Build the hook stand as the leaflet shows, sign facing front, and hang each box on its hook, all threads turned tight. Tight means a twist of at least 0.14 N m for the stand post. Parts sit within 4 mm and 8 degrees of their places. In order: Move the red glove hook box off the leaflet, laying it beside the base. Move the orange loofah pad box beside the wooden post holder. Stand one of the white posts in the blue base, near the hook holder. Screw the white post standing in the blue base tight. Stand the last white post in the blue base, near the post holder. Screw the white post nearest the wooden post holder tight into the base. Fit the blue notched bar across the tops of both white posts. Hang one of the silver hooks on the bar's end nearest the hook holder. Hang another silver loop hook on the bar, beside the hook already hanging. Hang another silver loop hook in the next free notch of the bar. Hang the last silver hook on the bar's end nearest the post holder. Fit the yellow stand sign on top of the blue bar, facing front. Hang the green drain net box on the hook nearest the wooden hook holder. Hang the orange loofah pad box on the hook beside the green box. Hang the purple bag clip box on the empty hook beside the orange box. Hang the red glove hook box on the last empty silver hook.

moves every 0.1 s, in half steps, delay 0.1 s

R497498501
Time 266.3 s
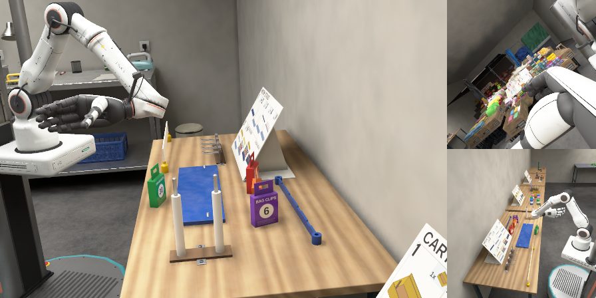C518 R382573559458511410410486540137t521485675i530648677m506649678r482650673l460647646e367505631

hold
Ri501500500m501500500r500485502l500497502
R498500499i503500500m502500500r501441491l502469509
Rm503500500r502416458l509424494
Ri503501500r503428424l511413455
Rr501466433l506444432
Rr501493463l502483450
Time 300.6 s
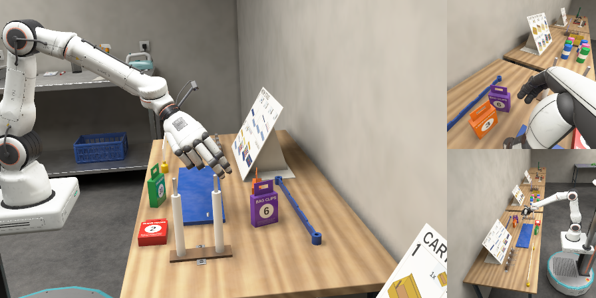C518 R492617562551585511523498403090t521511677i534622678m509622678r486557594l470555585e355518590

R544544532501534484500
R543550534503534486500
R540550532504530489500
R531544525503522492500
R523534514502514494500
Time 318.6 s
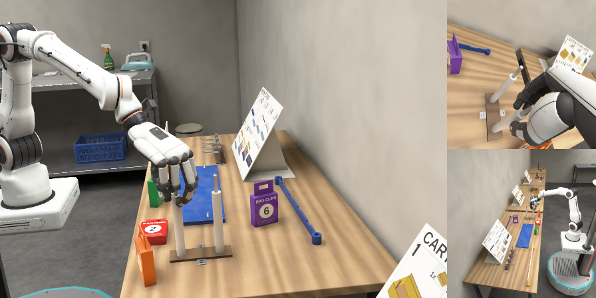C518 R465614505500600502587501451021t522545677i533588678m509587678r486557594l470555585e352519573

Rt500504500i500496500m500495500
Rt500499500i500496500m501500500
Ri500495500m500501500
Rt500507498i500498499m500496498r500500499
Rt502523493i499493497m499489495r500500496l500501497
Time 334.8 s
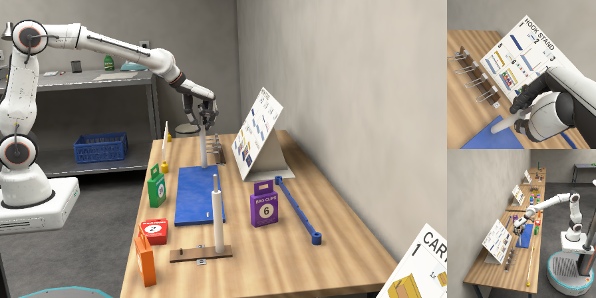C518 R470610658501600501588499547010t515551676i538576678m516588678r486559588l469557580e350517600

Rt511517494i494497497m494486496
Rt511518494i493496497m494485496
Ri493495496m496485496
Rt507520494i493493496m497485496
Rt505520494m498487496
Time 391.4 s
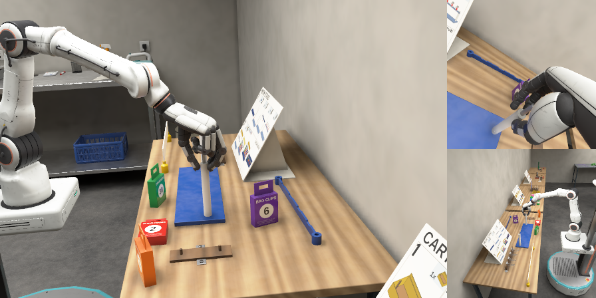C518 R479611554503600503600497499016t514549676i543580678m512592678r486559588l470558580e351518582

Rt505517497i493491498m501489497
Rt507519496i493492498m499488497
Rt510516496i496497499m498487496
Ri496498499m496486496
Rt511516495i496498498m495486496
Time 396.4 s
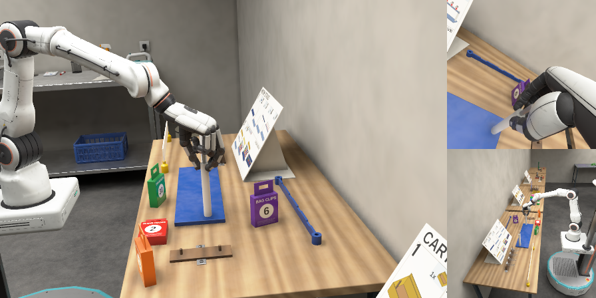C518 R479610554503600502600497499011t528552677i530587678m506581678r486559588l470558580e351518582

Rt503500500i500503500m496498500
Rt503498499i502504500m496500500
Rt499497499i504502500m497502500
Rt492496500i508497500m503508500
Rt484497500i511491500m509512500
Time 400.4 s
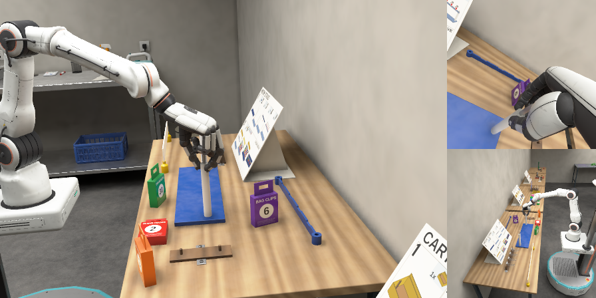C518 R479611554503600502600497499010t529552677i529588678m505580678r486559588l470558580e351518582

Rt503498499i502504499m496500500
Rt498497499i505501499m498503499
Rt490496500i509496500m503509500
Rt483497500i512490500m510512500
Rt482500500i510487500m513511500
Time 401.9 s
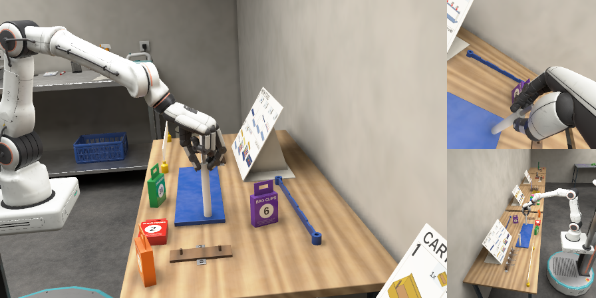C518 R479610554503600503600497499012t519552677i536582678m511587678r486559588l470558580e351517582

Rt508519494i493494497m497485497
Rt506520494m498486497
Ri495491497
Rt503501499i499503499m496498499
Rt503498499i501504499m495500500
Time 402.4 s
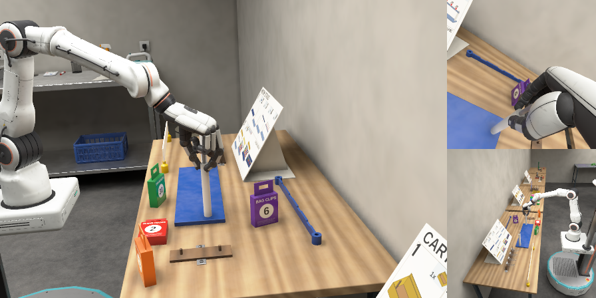C518 R479610553503600502600497499009t531553677i528589678m505578678r486559588l470558580e351517582

Rt500497499i504503499m496503500
Rt494496500i508498500m501507500
Rt486496500i511492500m508512500
Rt482499500i511487500m512512500
Rt486502500i506488500m511507500
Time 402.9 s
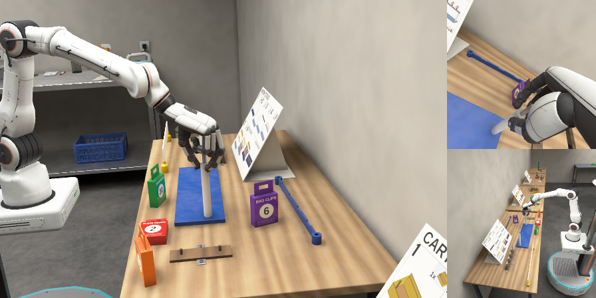C518 R479611554503600503600497499017t526549676i536589678m504585678r486559588l470558580e351518582

Rt495508499i500490499m507499499
Rt503515497i494491498m502491497
Rt507519496i492491497m500488497
Rt510516496i495497499m498486496
Ri496498499m497487496
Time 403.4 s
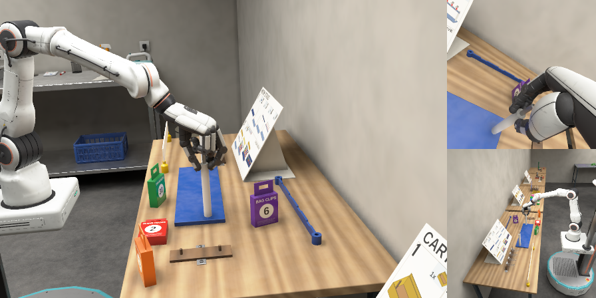C518 R479611554503600503600497498009t514553676i539575677m516590677r486559588l470558580e351518582

Rt511516495i496498498m495486496
Rt511516495i495498498m494486496
Rt511517494i494497497m494485496
Rt510518494i493496497m495485496
Rt508519493i493495496m496485496
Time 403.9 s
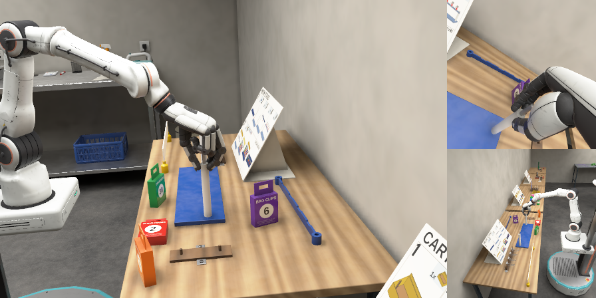C518 R479610554503600503600497499012t521552677i535583678m510586678r486559588l470558580e351517582

R497500501t507520493i494493496m497485496
Ri495492496
Rt504502500i498502500m497495500
Rt503499500i501504500m495498500
Rt502497500m495500500
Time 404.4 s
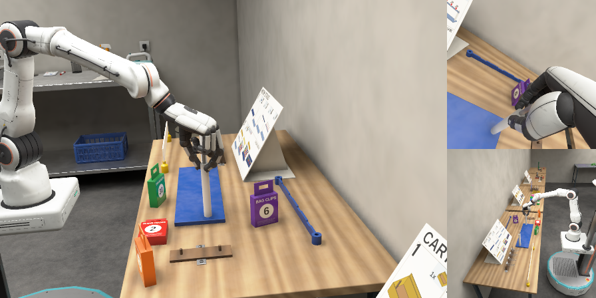C518 R479611554503600502600497499010t531553676i528589678m505579678r486559588l470558580e351518582

Rt497496499i506500499m499504499
Rt489496500i510494500m505510500
Rt482498500i512489500m511513500
Rt483501500i508487500m512510500
Rt491506499i503490499m509502499
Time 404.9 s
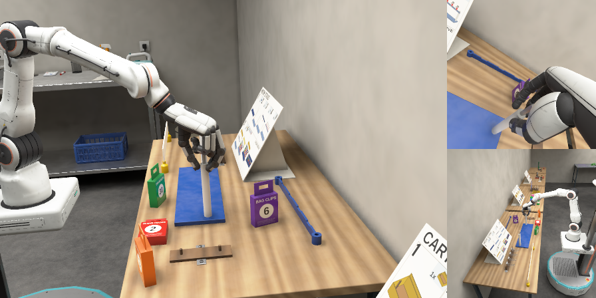C518 R479611554503600503600497499018t518548676i541584678m508590678r486559588l470558580e351517582

Rt500513497i496491498m504494498
Rt506518496i493491498m500488497
Rt510516497i494495499m498486496
Ri496497499
Rt511516496i496498498m496486496
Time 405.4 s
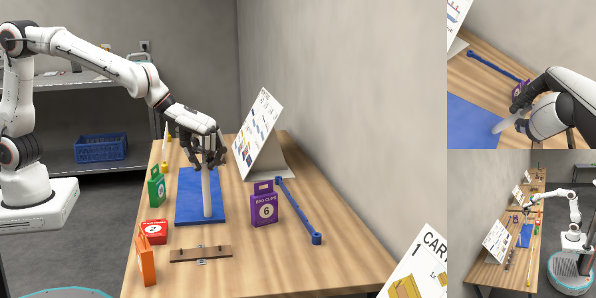C518 R479611554503600503600497498009t514553676i538576678m516590678r486559588l470558580e351517582

Rt511516495i495498498m495486496
Rt511517494i494497497m494485496
Rt510518494i493496497m494485496
Rt509519493i493495496m495485496
Rt508519493i493494496m497485496
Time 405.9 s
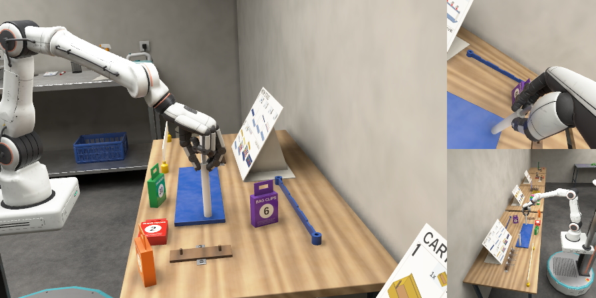C518 R479611554503600503600497499012t521552677i535583678m510586678r486559588l470558580e351517582

Rt506520493m498485496
Rt505502499i497501499m498495500
Rt503500500i500502500m496498500
Rt503498500i501504500m496500500
Rt500497500i504502500m497502500
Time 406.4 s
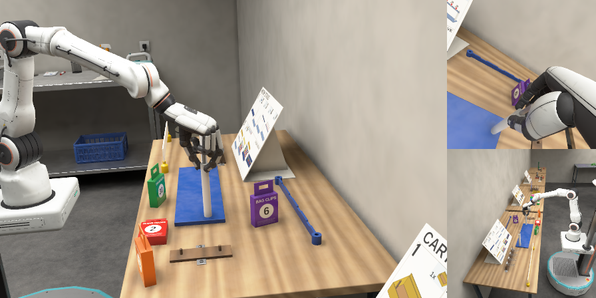C518 R479611554503600503600497499012t531552677i528590678m503579678r486559588l470558580e351517582

Rt492496500i508497500m502507500
Rt484497500i512490500m509512500
Rt481500500i511486500m513512500
Rt487503499i505488499m511506499
Rt497510498i498491498m506497498
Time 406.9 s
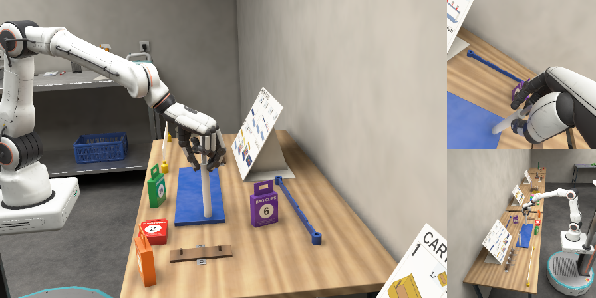C518 R479611554503600503600497499017t515548677i542581678m511592678r486559588l470558580e351517582

Rt505516496i493492497m501490497
Rt507518496i493492498m499487497
Rt510515496i496497499m497486496
Rt511515496i497498499
Rt512516495i496498498m495486496
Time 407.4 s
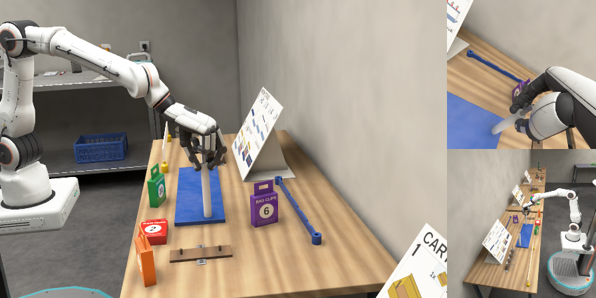C518 R479611554503600503600497499009t513553676i538576677m516590678r486559588l470558580e351517582

Rt511517495i495498498m494486496
Rt511517494i494497497m494485496
Rt510518494i493496497m495485496
Rt509519493i493494496m496485496
Ri493493496m497485496
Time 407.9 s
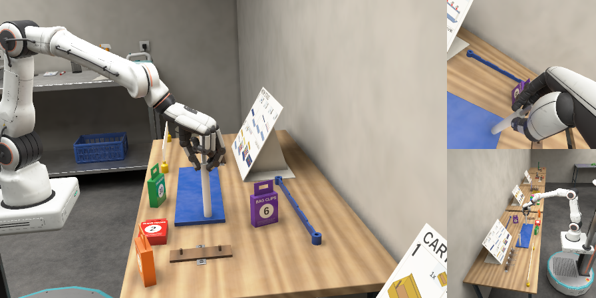C518 R479611554503600503600497499012t524551677i533585678m508584678r486559588l470558580e351517582

Rt505520493
Rt503501499i498502499m497497500
Rt503498500i501504500m496500501
Rt501497500i503503500m496501501
Rt495496500i507499500m500506500
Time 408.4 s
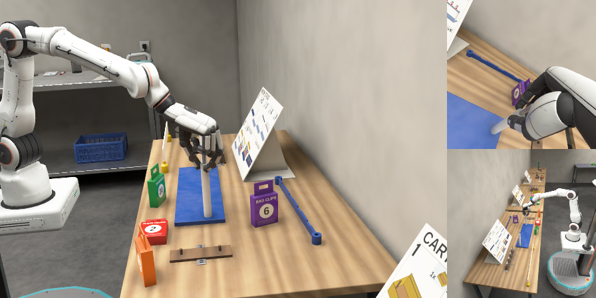C518 R479611554503600503600497499012t532552676i528591677m502579678r486559588l470558580e351517582

Rt487496500i511493500m506511500
Rt482498500i512488500m512513500
Rt485502500i507488500m512508500
Rt493507499i501490499m508500499
Rt502514497i495491498m503492497
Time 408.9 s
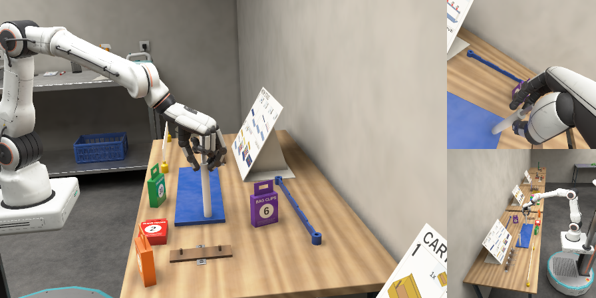C518 R479611554503600503600497499016t513549676i543579678m513592678r486559588l470558580e351517582

Rt506518496i493491498m500488497
Rt510516497i495496499m498486496
Rt510515496i496497499m497487496
Rt511515495i496498498m495486495
Rt511516494i495498497m494486495
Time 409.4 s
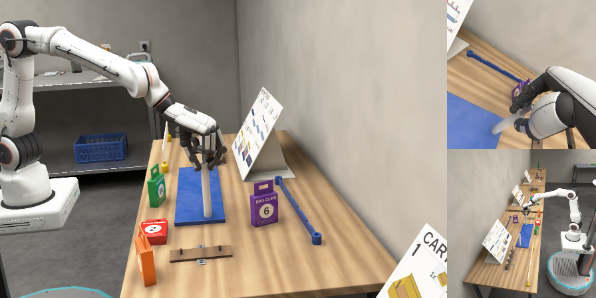C518 R479611554503600503600497499009t515553677i538577678m516590678r486559588l470558580e351517582

Rt511517494i494498497m494485496
Rt511518494i493497497m494485496
Rt510519494i493495497m495484496
Ri493493496m497485496
R497500501t505520494m499486497
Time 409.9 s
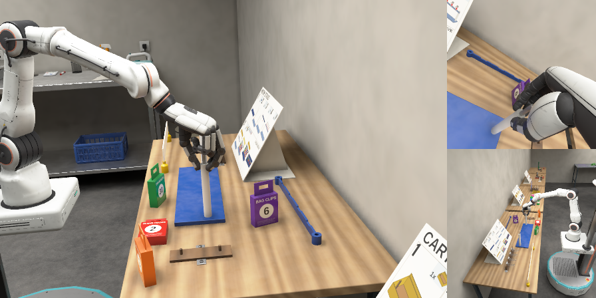C518 R479611554503600503600497499012t526552677i531587678m506582678r486559588l470558580e351518582

Rt504502500i498501500m498496500
Rt503499500i500503500m495498500
Rt502498499i501504499m495500499
Rt498497499i505501499m498503499
Rt491496500i510496500m504509500
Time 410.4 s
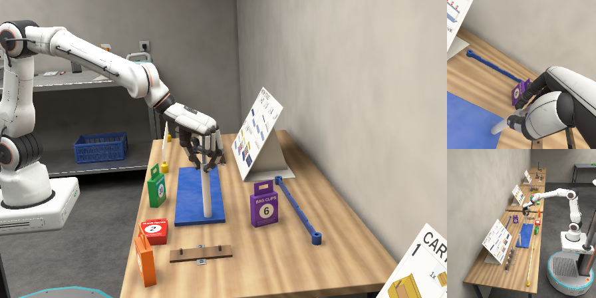C518 R479611554503600503600497499012t532551676i529591677m500579678r486559588l470558580e351518582

Rt483497500i512490500m510513500
Rt482500500i509487500m513511500
Rt489504499i504489499m510504499
Rt499511498i497491499m505495499
Rt506517497i493491498m501489498
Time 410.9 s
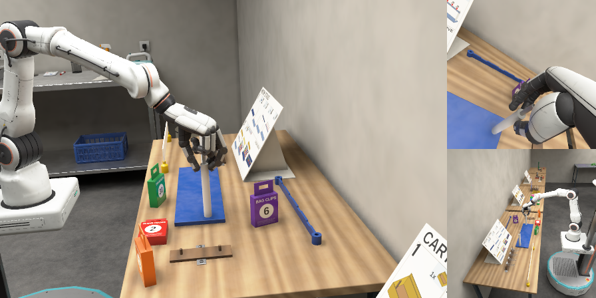C518 R479611554503600503600497499015t512549676i542579677m513592677r486559588l470558580e351518582

Rt507518496i493492498m499488497
Rt510515497i496497499m497487496
Rt510515495i496497498m496487495
Rt511516495i496498498m495486496
Rt512516494i495497497m494485496
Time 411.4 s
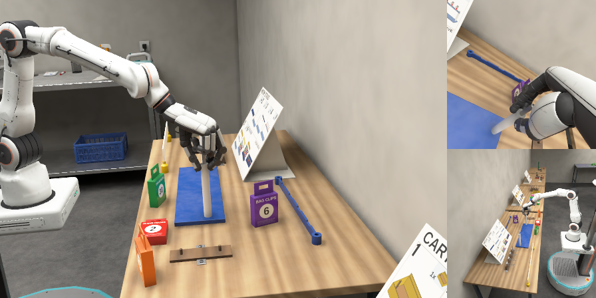C518 R479611554503600503600497499010t514553676i538577678m515590678r486559588l470558580e351517582

Rt512517494i494497497m494485496
Rt511518494i493496497m495484496
Rt509520494i493494497m496485497
Rt506520494i494492497m498486497
Ri495491496m499487496
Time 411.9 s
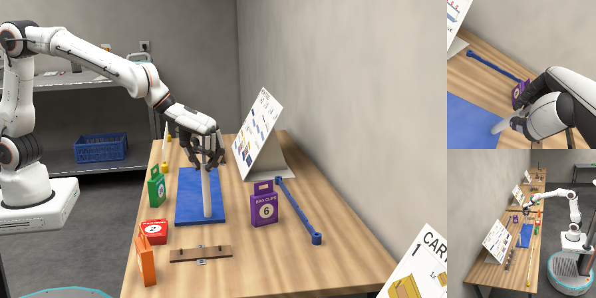C518 R479611554503600503600497499012t526552677i532586678m507582678r486559588l470558580e351518582

Rt503500499i498503499m496497499
Rt503498499i501504499m495500499
Rt501496499i504503499m496502500
Rt494496500i508498500m501507500
Rt486496500i511492500m508511500
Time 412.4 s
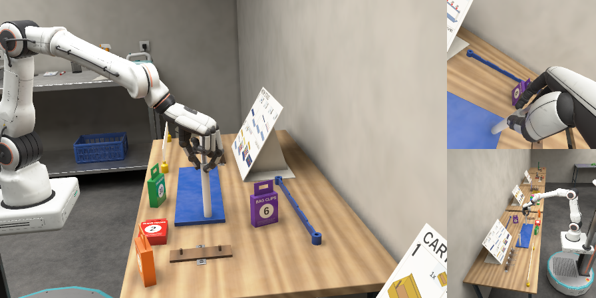C518 R479611554503600503600497499013t532551676i529592677m501579677r486559588l470558580e351518582

Rt481500500i511487500m512512500
Rt486503500i506488500m511508500
Rt495508499i500490499m507499499
Rt503515497i494491498m502491498
Rt507518496i493491497m500487497
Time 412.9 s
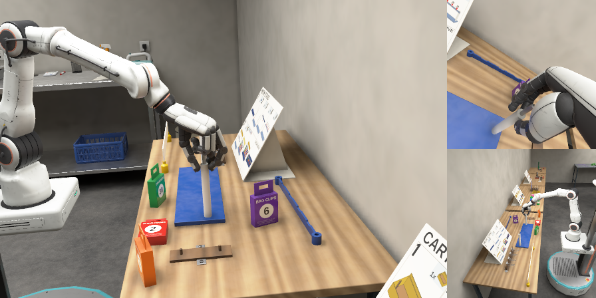C518 R479611554503600503600497499013t512551676i542577677m514592677r486559588l470558580e351518582

Rt510516497i495497499m498486496
Rt510515496m497487496
Rt511516495i496498498m495486495
Rt511516495i495498498m494486496
Rt512517494i494498497m494485496
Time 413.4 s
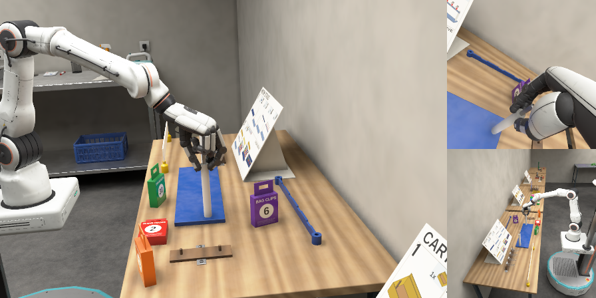C518 R479611554503600503600497499010t516553676i538578678m514589678r486559588l470558580e351517582

Rt511518494i493496497m494484496
Rt510519493i493495496m495484496
Ri493493496m497485496
Rm499486496
Rt503501500i498501500m498496500
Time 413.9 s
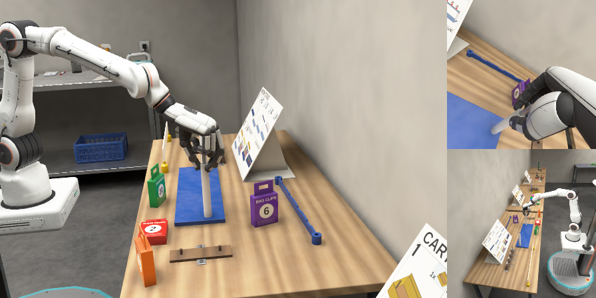C518 R479611554503600502600497499011t528552677i530587678m506581678r486559588l470558580e351518582

Rt503498500i501504500m495499500
Rt502497500m496501500
Rt497496499i505500499m499505499
Rt489496500i510494500m505510500
Rt482498500i512489500m511512500
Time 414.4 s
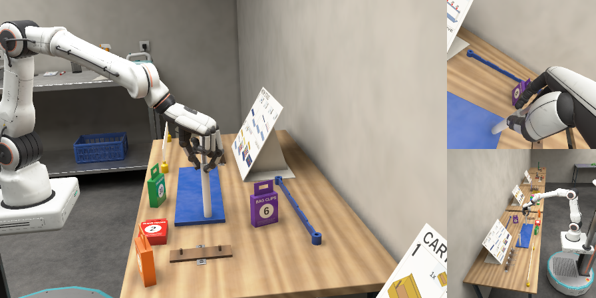C518 R479611554503600503600497499016t530549676i532591677m501581677r486559588l470558580e351518582

Rt483501500i509487500m512510500
Rt491506499i503490499m509502499
Rt500513497i496491498m504494498
Rt506518496i493491497m500488497
Rt510516497i494495499m498486497
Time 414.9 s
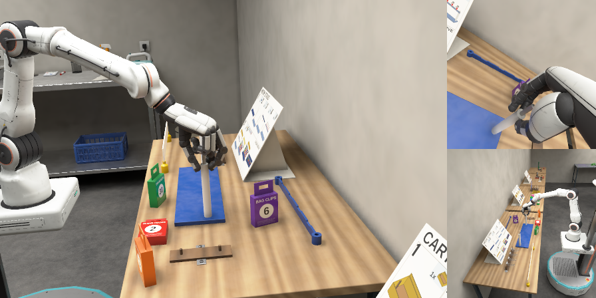C518 R479611554503600503600497499011t513552676i541576677m515591677r486559588l470558580e351518582

Ri496497499
Rt510515496i496498499m496486496
Rt511516495i495498498m495486496
Rt511517494i494497497m494485495
Rt511518494i493497497m494485496
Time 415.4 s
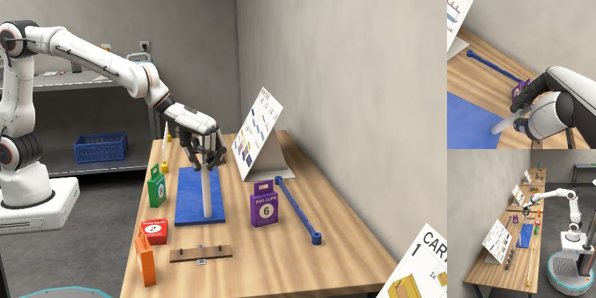C518 R479611554503600503600497499011t518552677i537580678m513588678r486559588l470558580e351517582

Rt509519493i493495496m495485496
Rt508519493i493494496m496485496
Rt506520493i494492496m498486496
Rt505503500i497501500m498494500
Rt503499500i500502500m496498500
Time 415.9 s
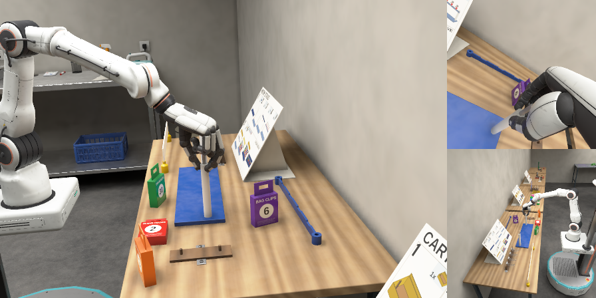C518 R479611554503600502600497499010t530553676i528589678m505579677r486559588l470558580e351518582

Rt503497499i502504499m495500500
Rt499497499i504502499m497502499
Rt492496500i508497500m503508500
Rt484497500i512490500m509512500
Rt482500500i511486500m513512500
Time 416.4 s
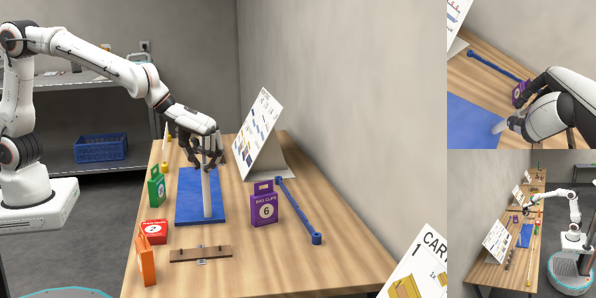C518 R479611554503600503600497499017t527549676i534590678m503584678r486559588l470558580e351518582

Rt487503500i505488500m510506500
Rt497510499i498491499m506497499
Rt504516497i493492498m501489498
Rt507519495i493492497m499487496
Rt510515496i496497499m498486496
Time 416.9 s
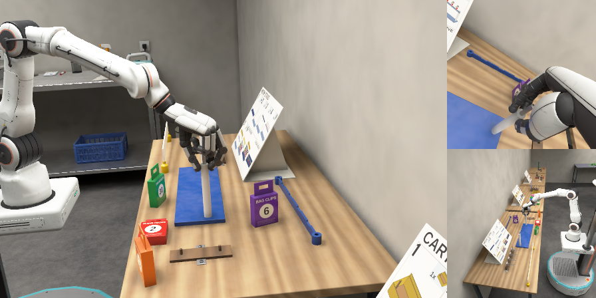C518 R479611554503600503600497499009t513553676i540575677m515591678r486559588l470558580e351518582

Rt511515496i496498499m496486496
Rt511516495i496498498
Rt511517494i495498497m494486495
Rt511517494i494497497m494485496
Rt510518494i493496497m494485496
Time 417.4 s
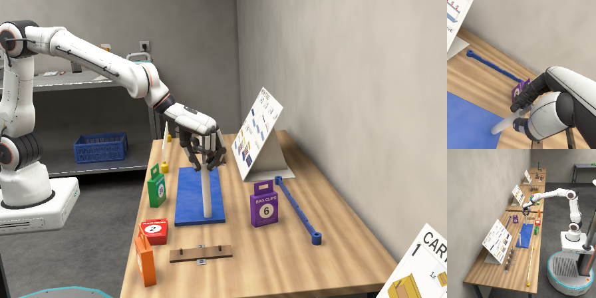C518 R479611554503600503600497499011t519552677i536581678m512588678r486559588l470558580e351518582

Rt509519494i493494497m496485497
Ri493493496m498485496
R497500501t505520493
Rt503501499i498502499m497497499
Rt503498499i501504500m495500500
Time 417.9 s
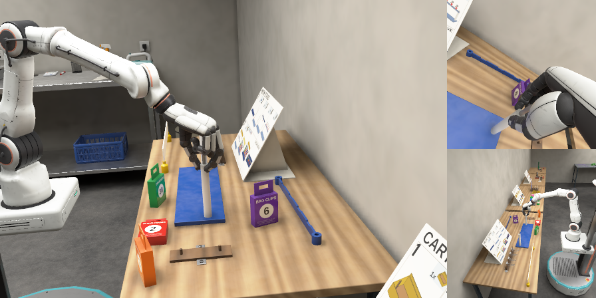C518 R479611554503600502600497499010t531553677i527589678m505578678r486559588l470558580e351518582

Rt501497500i503503500m495501500
Rt495496500i507499500m500506500
Rt487496500i511493500m506511500
Rt482498500i512488500m512513500
Rt484502500i507487500m512508500
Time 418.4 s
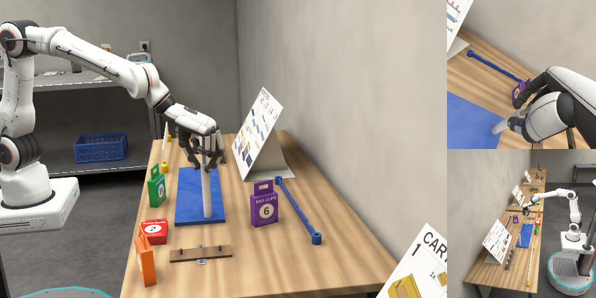C518 R479611554503600503600497499018t523548676i538588678m505586678r486559588l470558580e351518582

Rt493507499i501490499m508500499
Rt502514497i495491498m503492498
Rt507518496i493492497m500488497
Rt510516497i495496499m498486496
Rt510515496i496497499m497487496
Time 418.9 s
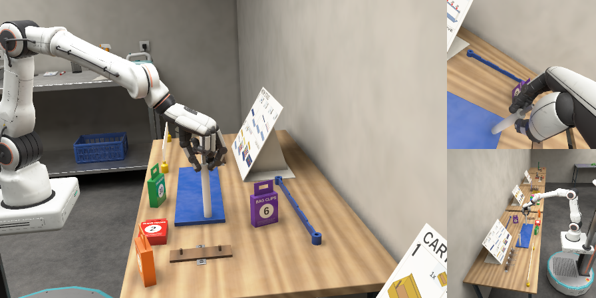C518 R479611554503600503600497498009t513553676i539576677m516590678r486559588l470558580e351518582

Rt511515495i496498498m495486495
Rt511516495i495497498m494486496
Rt511517494i494497497m494485496
Rt511518494i493496497m495485496
Ri493495496m496485496
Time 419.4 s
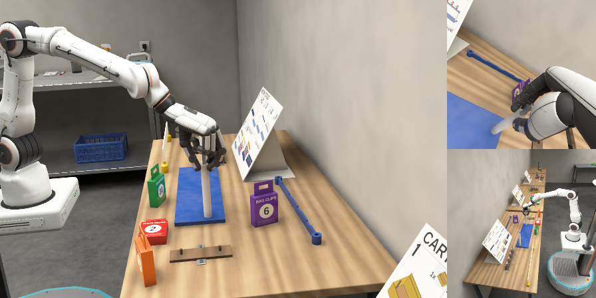C518 R479611554503600503600497499012t519552677i536581678m511588678r486559588l470558580e351518582

Rt508520493i493493496m497485496
Rt506520493i495491496m498486496
Rt504502499i497501499m497495500
Rt505500500i500503500m495498500
Rt505498500i501504500
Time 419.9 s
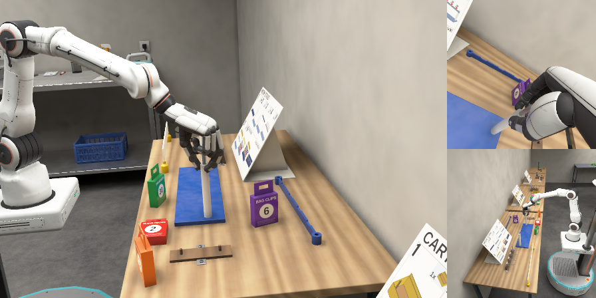C518 R479611554503600503600497499011t528552677i528588678m505580678r486559588l470558580e351518582

Rt499497499i505501499m498502499
Rt490496499i510496499m504508499
Rt483498500i512490500m510512500
Rt482500500i509487500m513511500
Rt489504500i504489500m510505500
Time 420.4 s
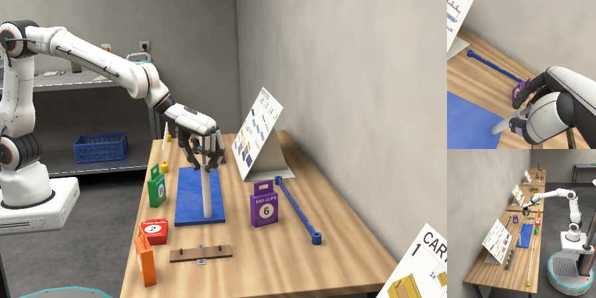C518 R479611554503600503600497499018t519548676i540585678m507589678r486559588l470558580e351518582

Rt499511498i497491499m505496498
Rt506517497i493491498m501489497
Rt507518496i493492498m499487497
Rt510515496i496497498m497486496
Rt511515496i496497498m496486496
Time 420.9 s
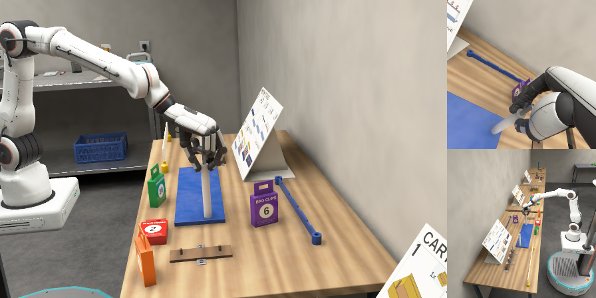C518 R479611554503600503600497498009t513553676i538576678m516590678r486559588l470558580e351518582

Rt511516495i496498498m495486496
Rt512516495i495497498m494485496
Rt513517494i494497497m493484496
Rt513518494i493497497m494484496
Rt512519494i493497497m495483496
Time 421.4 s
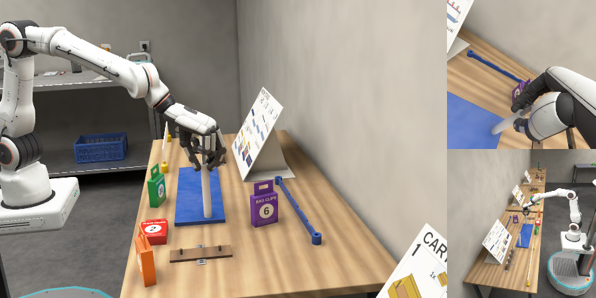C518 R479611554503600503600497499012t517552676i534581677m510588679r486559588l470558580e351518582

R499500497t511520494i494495497m497483495
Rm499483495
Rt501510496i498497498m499489496
Rt501500499i500505500m497492497
Rt502493500i502509501m495494498
